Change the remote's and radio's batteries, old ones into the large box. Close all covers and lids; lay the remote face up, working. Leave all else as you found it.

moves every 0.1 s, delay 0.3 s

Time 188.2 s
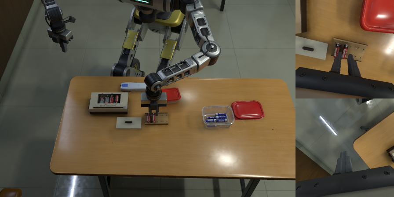C550 R392770556500600500589500453000e369726623 L502797474500600500600500500018e563738512

L500505500
L500503500
L500501500
hold
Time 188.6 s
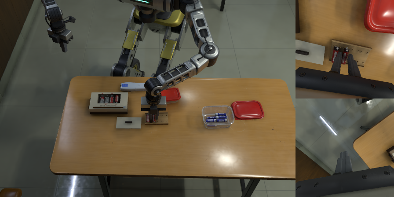C550 R392770556500600500589500453000e369726623 L502803474500600500600500500018e562740512

L500499500500500501482
hold
hold
hold
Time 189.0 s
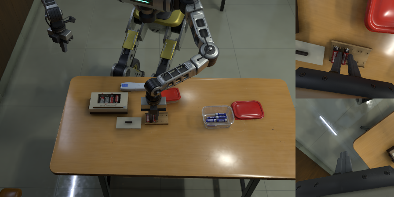C550 R392770556500600500589500453000e369726623 L502804474500600500600500500018e563740513

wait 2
L500495500
L500490500
L496483501500504500500
L492480504500511500500
L484481507500524500500
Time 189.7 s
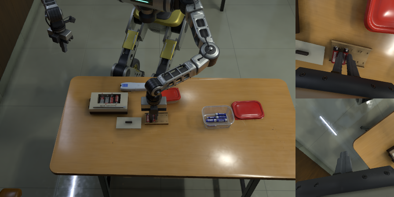C550 R392770556500600500589500453000e369726623 L502802474500600500600500500013e563739512

L478485510500537500500
L473487512500545500500
L471488512500547500500e478491495
L470489513500548500500e478490496
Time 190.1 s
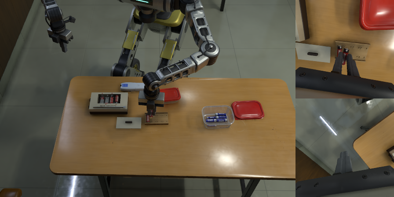C550 R392770556500600500589500453000e369726623 L497794476499600500597500474013e560736511

L468489514500548500500e475492497
L467490514500549500500e473493498
L466492515500549500500
L466493515500548500500
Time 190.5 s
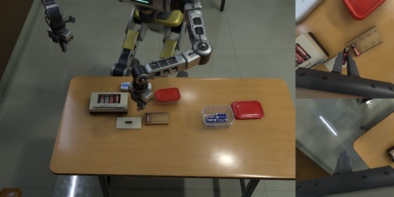C550 R392770556500600500589500453000e369726623 L486790481499600500563500422013e552734510

L466494515500548500500
L467496514500549501500
L468498514500549501500
L469501513500548500500e471497507
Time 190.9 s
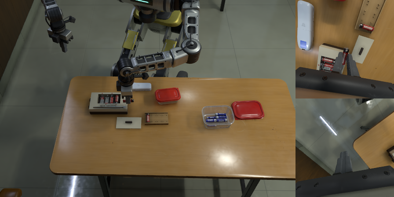C550 R392770556500600500589500453000e369726623 L469786488500600500486500401013e536731510

L470504513500548500500e471496508
L473507512500549501500e474499508
L477510510500547501500
L483510508500537501500
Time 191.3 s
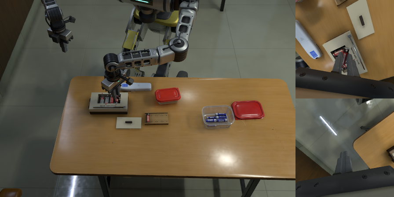C550 R392770556500600500589500453000e369726623 L457785493500600501429501430013e527730512

L488508505500526500500
L494504502499514500500
hold
L500500500500501501500
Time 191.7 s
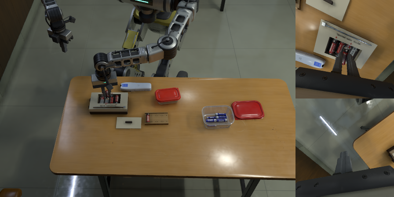C550 R392770556500600500589500453000e369726623 L447789498500600501401500488013e517731515

hold
hold
L501505500
L502511500
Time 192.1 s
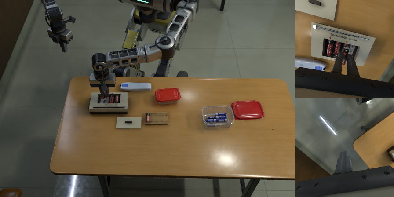C550 R392770556500600500589500453000e369726623 L445790498500600500400500501013e515731516

L502516500500500499500
L501517500
L500512500
L500506500500500500510
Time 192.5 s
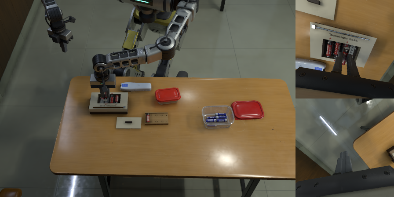C550 R392770556500600500589500453000e369726623 L446792498500600500400500501013e516733516

L500503500
hold
hold
hold
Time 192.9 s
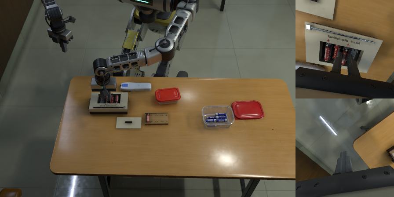C550 R392770556500600500589500453000e369726623 L446797498500600500400500501023e515735517

L501502500500500500492
hold
hold
hold
hold
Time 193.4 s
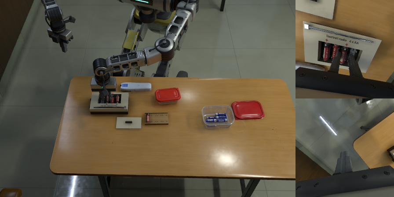C550 R392770556500600500589500453000e369726623 L446797498501600500400501501016e515735517

L499495500
L500490499
L507484497
L516481493500499500503
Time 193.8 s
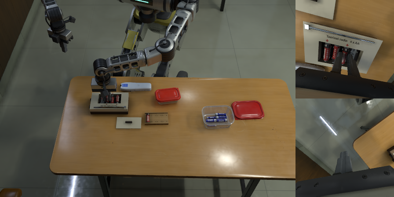C550 R392770556500600500589500453000e369726623 L446798498501600500400501501015e515735517

L528482486e528487487
L540486480
L547491477
L548495477
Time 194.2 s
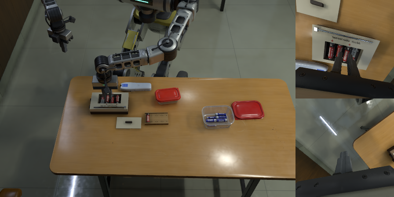C550 R392770556500600500589500453000e369726623 L449792497500600500400500501017e519733515

L548499477
L548502478500499500500
L547506478
L545508478e532499501
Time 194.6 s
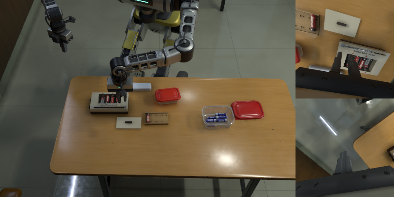C550 R392770556500600500589500453000e369726623 L468787487500600500400500500018e537730509

L536509482
L525508488
L513505494
hold
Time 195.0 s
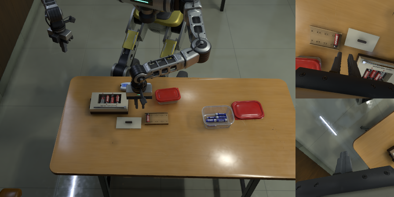C550 R392770556500600500589500453000e369726623 L489789478500600500400500500018e554730509

hold
hold
L499506499
L499513498
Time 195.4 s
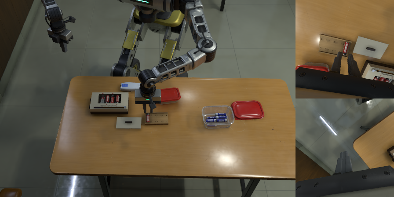C550 R392771556500600500589500453000e369726623 L496791474500600500400500500018e558731510

L499519498
L499521498
L499520499
L500516500500499500500
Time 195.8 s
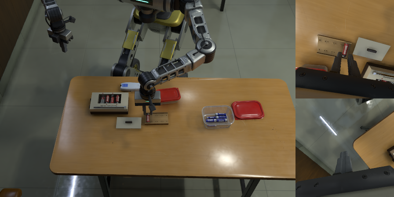C550 R392770556500600500589500453000e369726623 L496796474500600500400500500018e557733510

L500511500
L500506500500500500500
L500502500
L500501500
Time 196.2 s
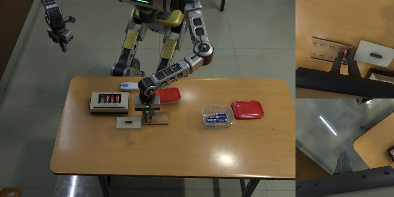C550 R392770556500600500589500453000e369726623 L496803474500600500400500499018e556736510

L500501500500500500482
L500500500
hold
hold
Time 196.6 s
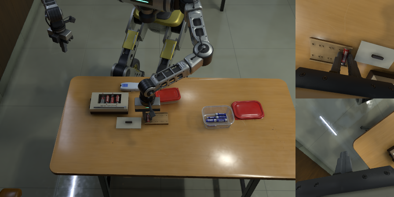C550 R392770556500600500589500453000e369726623 L496804473500600500400500499014e556737511

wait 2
L500495500
L499489500
L495483502
L490479505
L477478511
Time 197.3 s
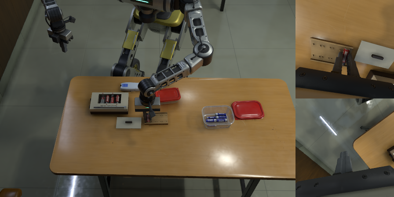C550 R392770556500600500589500453000e369726623 L495803473500600500400500499013e556736510

L465479516e475489496
L458481518
L456483519500501500500
L454486520
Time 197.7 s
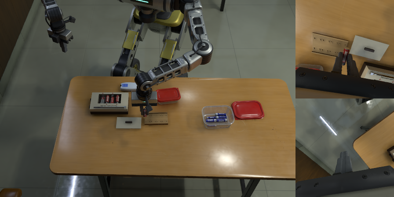C550 R392770556500600500589500453000e369726623 L488794477500600500400500499013e550732509

L453489521
L454493521
L454496521e458497511
L454502520e456497514
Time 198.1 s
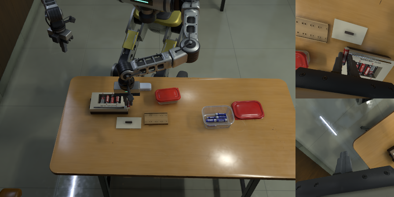C550 R392770556500600500589500453000e369726623 L471787484500600500400500500013e538730509

L456508519500501500500
L466512515
L478510511
L490507505
